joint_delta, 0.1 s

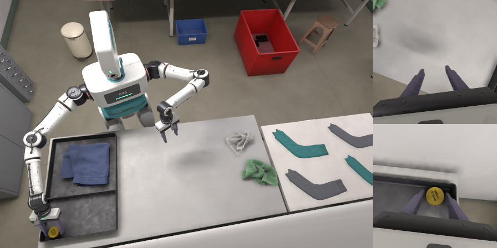R joints 82 61 -98 51 89 -45 14, 629 -623 31, 50 -19 -85, -35 -94 0, 68. L joints 111 41 -93 112 -84 92 -97, 447 161 208, 21 4 -98, 21 -98 1, 69. Torso joints 322. Base. Camera 929 -63 1429, -38 25 -89, 44 89 7

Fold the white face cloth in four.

R533540499571464470539500 B500500500
